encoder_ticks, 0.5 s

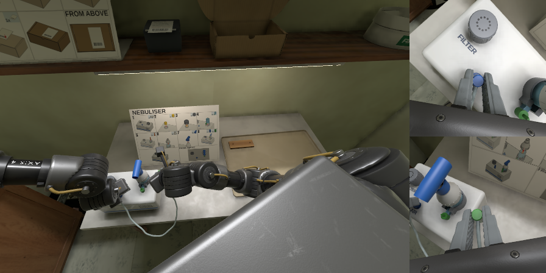R joints 21 13 -52 128 -20 -99 63, 446 -40 198, 65 15 -74, 22 -98 0, 15. L joints 92 8 -130 113 -62 -37 -158, 490 138 128, 43 6 -90, 13 -99 0, 15. Torso joints 859. Base. Head -31 50. Camera 116 -39 751, 55 -33 -77, -51 -86 0
2285,2201,1453,3508,1821,921,2762,15,3091,2141,572,3336,1345,1624,245,15,859,0,0,2048,1696,2618

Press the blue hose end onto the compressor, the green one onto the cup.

2285,2201,1452,3509,1821,921,2763,8,3089,2140,571,3333,1345,1626,243,30,860,0,0,2048,1696,2618
